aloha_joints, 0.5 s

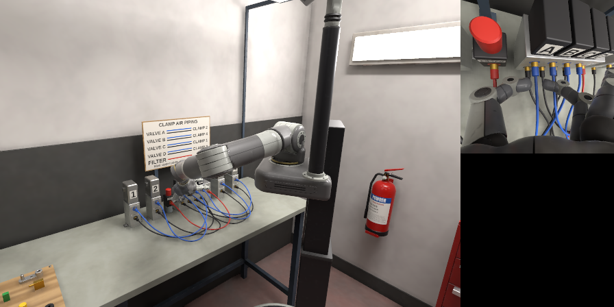R joints -64 92 -66 113 72 36 76, 585 -94 103, 24 -60 -76, -59 -72 38, 18, tips 0 -22 158, 30 124 157, 0 19 160, -30 124 157. Torso joints 990. Base. Camera -35 1106 720, 29 -92 -27, -95 -30 2
[-1.121, 1.613, -1.148, 1.967, 1.252, 0.632, 1.330, 0.11, 0.000, -0.022, 0.158, 0.030, 0.124, 0.157, 0.000, 0.019, 0.160, -0.030, 0.124, 0.157, 0.990, 0.000, 0.000, 0.000]

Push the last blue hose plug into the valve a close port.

[-1.155, 1.594, -1.162, 1.993, 1.223, 0.649, 1.344, 0.11, 0.000, -0.022, 0.158, 0.030, 0.125, 0.156, 0.000, 0.019, 0.160, -0.030, 0.124, 0.157, 0.990, 0.000, 0.000, 0.000]
